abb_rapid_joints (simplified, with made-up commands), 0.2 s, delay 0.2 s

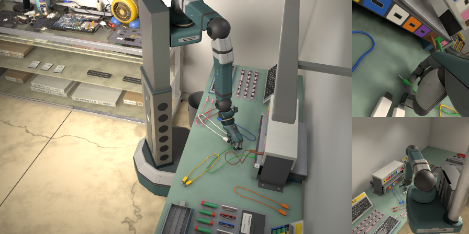R joints 83 80 89 -27 -7, 136 -557 -3, -7 -3 -100, 21 -98 1, 0, tips 17 35 106, 19 55 108, 6 44 66. Torso joints 858. Base. Camera -495 -1496 1255, 24 68 -69, 95 -33 0
MoveAbsJ [83.3,79.9,88.8,-26.7,-7.2], v10, fine, tool0;
g_MoveTo 0.0;
Set_thumb [17.4,35.0,105.9];
Set_index [18.7,55.1,107.6];
Set_middle [6.5,43.6,65.8];
Set_torso [858.4];
Set_base [0.0,0.0,0.0];

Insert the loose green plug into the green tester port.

MoveAbsJ [84.1,80.6,88.6,-27.6,14.3], v20, fine, tool0;
Set_thumb [17.9,37.6,104.9];
Set_index [18.7,52.7,106.4];
Set_middle [6.4,43.7,66.2];
